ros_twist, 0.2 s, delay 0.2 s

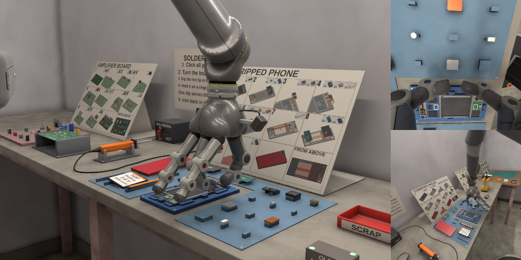R 524 51 43, -5 -2 -100, -93 -37 5, 16, tips 0 -21 158, 30 125 157, 0 19 160, -30 125 157. Base. Camera 204 -671 308, 35 92 -19, 94 -35 0

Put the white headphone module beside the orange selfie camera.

twist: {linear: {x: -0.055, y: -0.166, z: -0.035}, angular: {x: 0.01, y: -0.10, z: 0.01}}
gripper: {position: 0.016}
thumb: {thumb_x: 0.000, thumb_y: 0.000, thumb_z: 0.000}
index: {index_x: 0.000, index_y: 0.000, index_z: 0.000}
middle: {middle_x: 0.000, middle_y: 0.000, middle_z: 0.000}
ring: {ring_x: 0.000, ring_y: 0.000, ring_z: 0.000}
cmd_vel: {linear: {x: 0.000, y: 0.000}, angular: {z: 0.00}}
